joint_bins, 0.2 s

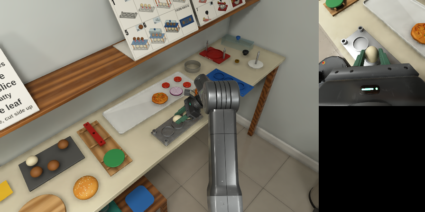R joints 19 56 58 47 76 -110, 673 -93 57, 18 69 -70, 97 -26 0, 40. Torso joints 440. Base. Camera -69 207 935, 69 -19 -70, -32 -95 -5

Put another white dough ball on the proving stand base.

128 130 128 127 126 127 88 128 128 128 128
